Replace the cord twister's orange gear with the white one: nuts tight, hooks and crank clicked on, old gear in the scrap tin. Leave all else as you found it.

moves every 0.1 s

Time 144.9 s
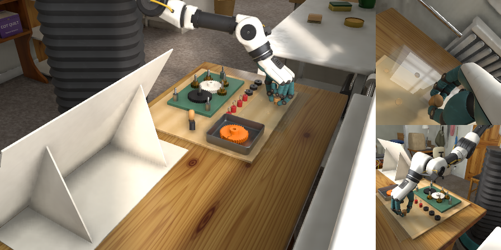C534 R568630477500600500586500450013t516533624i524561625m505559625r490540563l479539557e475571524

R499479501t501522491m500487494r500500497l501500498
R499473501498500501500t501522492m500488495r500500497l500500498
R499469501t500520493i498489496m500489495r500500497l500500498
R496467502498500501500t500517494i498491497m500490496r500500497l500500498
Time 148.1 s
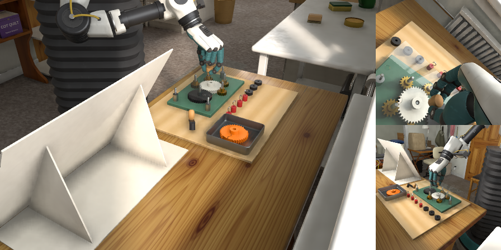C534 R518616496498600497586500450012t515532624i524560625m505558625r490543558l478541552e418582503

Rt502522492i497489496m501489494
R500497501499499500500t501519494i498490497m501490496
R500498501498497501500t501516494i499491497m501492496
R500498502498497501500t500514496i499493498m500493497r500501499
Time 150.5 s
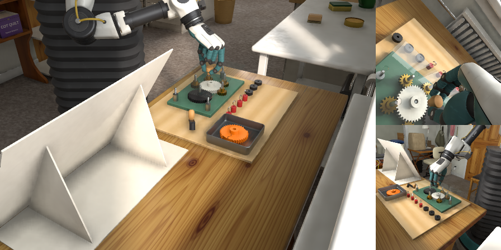C534 R518616496493599490588501452014t515531624i524561625m506559626r490543556l478542551e421586508

R500501501499499501500t501512496
R500504501t501513496
R500506501499500500500t501514496i498493498m500493497
R500506501t501516495i498492497m500492496
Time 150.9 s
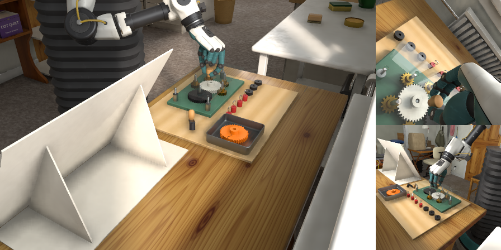C534 R518618496492599489588501453014t515531624i524561625m506559626r490543556l478542551e421587510

R499503501t501517495i498491497
hold
hold
hold
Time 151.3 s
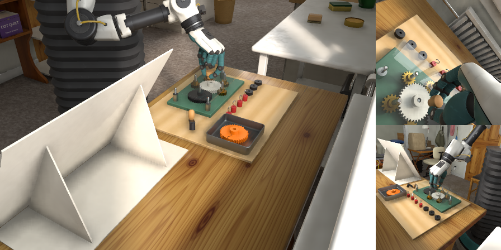C534 R518619496493599488588501453013t515532624i524561625m506559625r490543556l478542551e421588511

R500502502
R500506502t501515496i498492498m500493497
R500508501t501514496
R500506500t501513496
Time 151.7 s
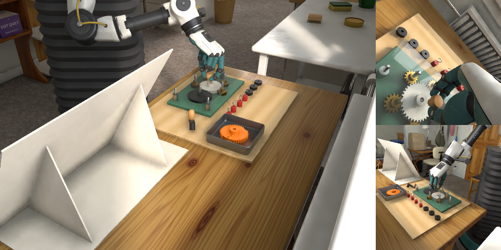C534 R518622496493599489588501453014t515531624i524561626m506559626r490543556l478542551e421589512

R500503501t500511497i499494498m500495498
Rt500508497i499495498m500496498
Rt500507498i499496498
Rt500506499i499497499m500497499r500499501l501499501
Rt500510497i499494498m500495498r500499502
R499499501t500505499i500497499m500498499r500500501l500500501
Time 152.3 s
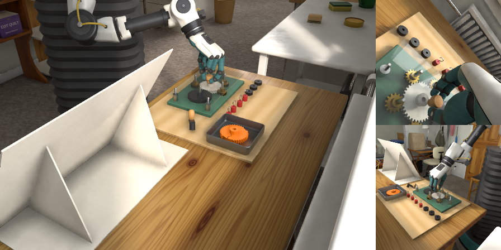C534 R518623496493599488588501453014t515531624i524561625m506559626r490542557l479541552e421589513

Rt500500499i500499500m500500499r500501499l500501499
Rt500497500i500502500m500502500
R500499501t500496500i499504500m500504500l500500499
R500495501t500492500i499508500m500511500r500499502l500499501
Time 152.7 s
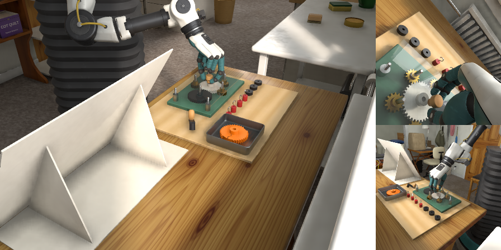C534 R518623496493599488588501453021t515528624i524564625m506562626r490543556l478542551e420589513

R500490501t500495500i500507500r500498503l500500503
R500488501i500504500m500506500r500497504l500499503
Rm500501500r500499505l501498506
hold
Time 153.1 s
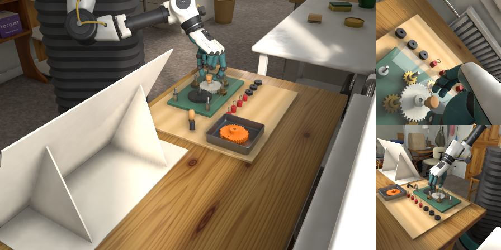C534 R518620496493599488588501453032t514523624i524570625m506570625r490541562l478540556e421588512

Rr500500504l500500503
Rl500500502
R500497501r500500502
R500493501r500500502e500494497
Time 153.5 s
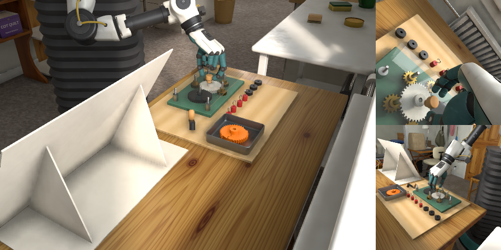C534 R518620496493599488588501453032t514523624i523570625m506570625r490541565l478539559e421588512

R501485501e500487498
R501477501e500480499
R500472501e500476498
R499473501e500476498
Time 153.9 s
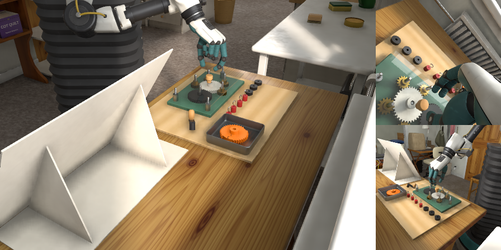C534 R518611496493599488588501453032t514523624i523570625m506570625r490541566l478539559e422582512

R499476501e499477500
R500477501e499477501
R500478501e499476501
R500478501e499477501
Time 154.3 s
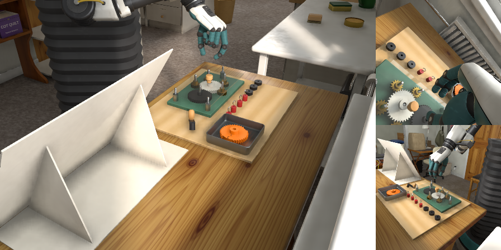C534 R518602496493599488588501453032t514523624i523570625m506570625r490541566l478539559e422573512

R499480501e499477501
R500484501e498479503
hold
hold
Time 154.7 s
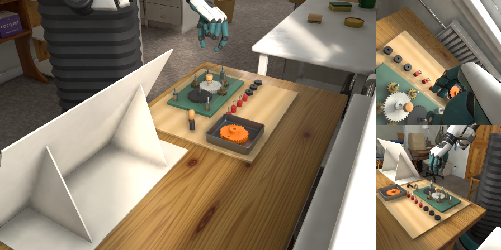C534 R518597496493599488588501453032t514523624i523570625m506570625r490541566l478539559e421566514

hold
R500498501
hold
hold
R512502505501493500500t501499500i500501500m500501500
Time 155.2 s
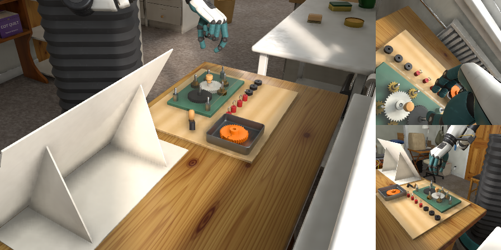C534 R518597496493599488588501453032t514523624i523570625m506570625r490541566l478539559e421566514

R524508509502487500500
R531511512503483499500
R532512512503482499500
R533511512503482499500
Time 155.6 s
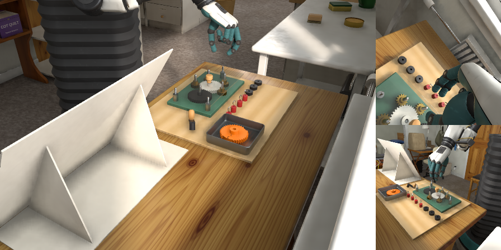C534 R529602500495599491596502472034t515522624i524571626m506571625r490541566l478539559e429567518

R533511512503482499500
R532511512503482499500
R531512512503482499500
R532511512503483499500
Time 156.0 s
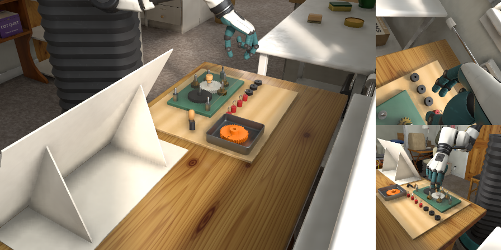C534 R542607505497600494600503498034t515522624i524571626m506571625r490541566l478539559e441566522

R532511512503483499500
R532511512503482498500
R530513511503483499500
R525517509503486499500
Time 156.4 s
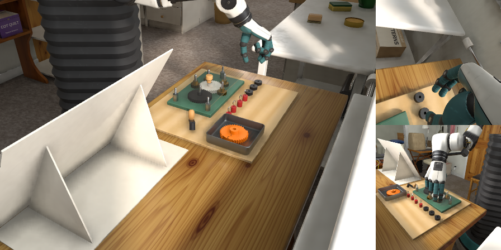C534 R555613509499600498598501522034t515522624i524571626m506571625r490541566l478539559e456561526

R518521507502490499500
R508523504
R502521502
R498513501
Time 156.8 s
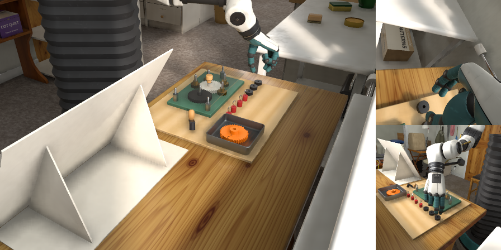C534 R560623511499600500595500530034t515522624i524571626m506571625r490541566l478539559e465557529

hold
hold
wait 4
R498497501
hold
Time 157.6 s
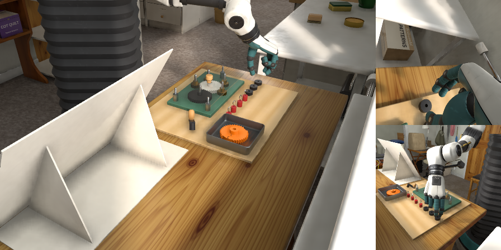C534 R560624511500600500595500530034t515522624i524571626m506571625r490541566l478539559e465557529

hold
hold
R499509501
R499520501
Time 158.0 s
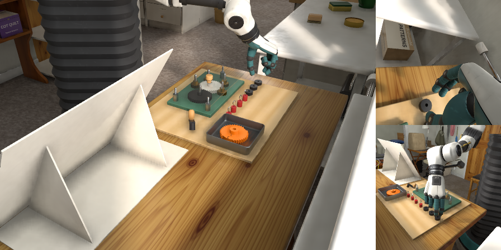C534 R560625511500600500595500530034t515522624i524571626m506571625r490541566l478539559e466557529

R499523502
R499516501
R499507501
R498501501
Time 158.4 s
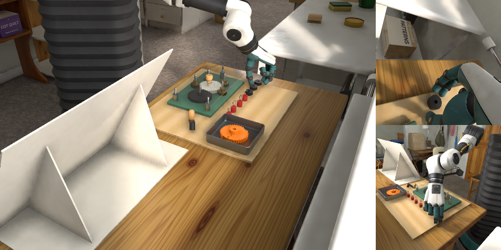C534 R560633511500600500595500530034t515522624i524571626m506571625r490541566l478539559e470553531

hold
hold
hold
Rt500504500i500495500m500495500
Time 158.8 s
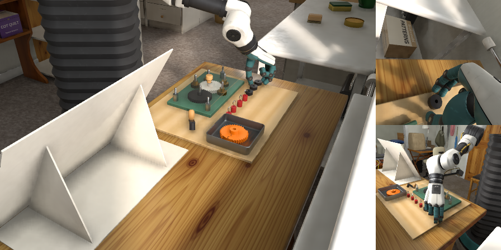C534 R560633511500600500595500530034t515522624i524571626m506571625r490541566l478539559e470554531

hold
Rt500504500i500494500m500495500
Rt500503501i500496500m500496500
Rt500503500i500497500m500497500
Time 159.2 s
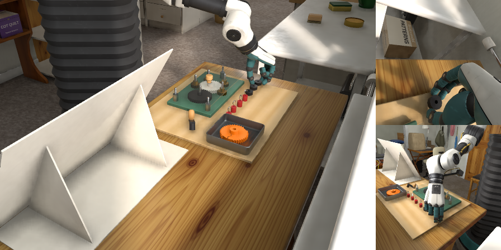C534 R560633511500600500595500530022t515527625i524564626m506564626r490541566l478539559e470554531

Rt500504500
Rt501515495i499492497m500492496r500500498l501500499
Rt503529488i498484494m499485493r500500497l501500497
R499496501500499500500t503532486i497482493m499484492
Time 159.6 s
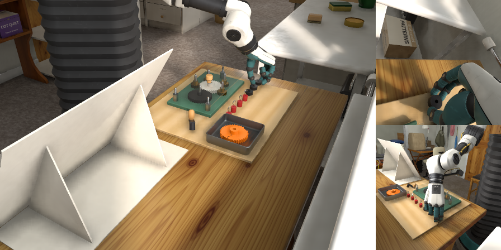C534 R560633511500600500595500530017t516531624i524563625m505562624r490540564l479539557e470554531

R499487501500496500500t503529488i497484494m500486494r500500497l500500497
R499476501500492500500i497483494m500486494r500500497
R498465501500487500500t502522492i499486495m500490496l501501498
R496459501500483500500t501516495i499490497m500493497r500500497l501501498
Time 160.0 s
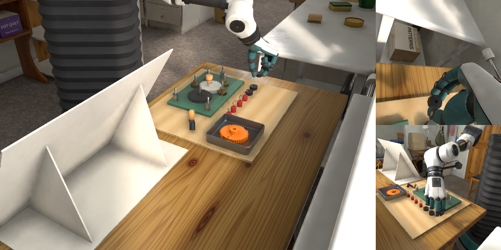C534 R560623511500600500590500543017t516531624i524563625m506562625r490540561l479540554e468554529

R486465503500480500500t501514496l500501498
R474477507500479500500t501513496i498492498m500494498r500500497l500500498
R462489510500479500500t501512497i499493498m500495498l500500498
R456495511500480500500t501511497r499501498l500501498
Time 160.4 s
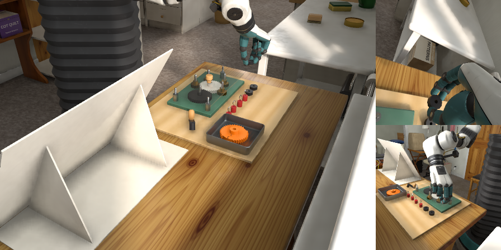C534 R549616514501600499575500566018t515529624i524563625m506562625r491540558l479541552e460558522

R453499511501480501500t501512497i499492498
R455500511501480501500
R463503509501483501500t501513496r500502499
R472507507501486500500
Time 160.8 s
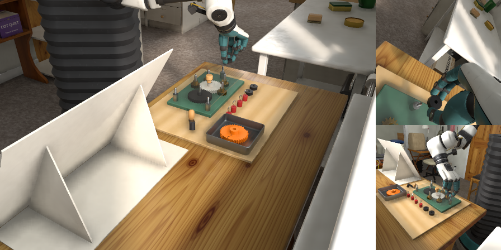C534 R533617517500600499556500583018t515529624i524562626m506562625r490542556l478542551e446561516

R484506504501482500500t501512497i499493498
R494502502500475500500t500507498i499495498m500497499
R500499501500470501500t500509498i499494498
R500499501500471501500t501510497m500496499
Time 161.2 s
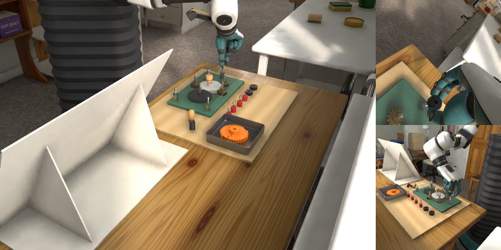C534 R531618518500600500525500597019t515529624i524562625m507562625r490543556l478542551e451560517

R500498501500474501500t502515496i499492498m499494498
R500497501500479500500t502517495i498491497m499493497
R499497502500487500500t502518495i498490497m499492497
R498498501t502517495
